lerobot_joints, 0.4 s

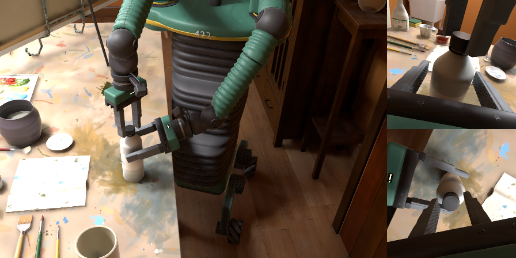R joints -19 61 -20 58 20 64 116, 634 -102 192, 1 0 -100, 90 -44 1, 45. L joints 10 84 29 80 104 42 8, 637 -109 120, 47 -84 -26, -87 -49 0, 82. Torso joints 678. Camera 1478 291 944, -75 -18 -63, -26 97 3
{"right_j1.pos": -19.1, "right_j2.pos": 60.7, "right_j3.pos": -20.2, "right_j4.pos": 58.2, "right_j5.pos": 19.6, "right_j6.pos": 63.6, "right_j7.pos": 115.9, "right_grip.pos": 41, "left_j1.pos": 9.9, "left_j2.pos": 84.1, "left_j3.pos": 29.2, "left_j4.pos": 79.6, "left_j5.pos": 104.1, "left_j6.pos": 42.5, "left_j7.pos": 7.7, "left_grip.pos": 74, "t1.pos": 677.6}

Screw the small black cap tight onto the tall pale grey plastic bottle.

{"right_j1.pos": -19.3, "right_j2.pos": 59.8, "right_j3.pos": -20.5, "right_j4.pos": 58.5, "right_j5.pos": 19.6, "right_j6.pos": 64.2, "right_j7.pos": 116.6, "right_grip.pos": 51, "left_j1.pos": 10.9, "left_j2.pos": 83.3, "left_j3.pos": 29.4, "left_j4.pos": 81.7, "left_j5.pos": 105.7, "left_j6.pos": 42.5, "left_j7.pos": 5.8, "left_grip.pos": 100, "t1.pos": 677.8}
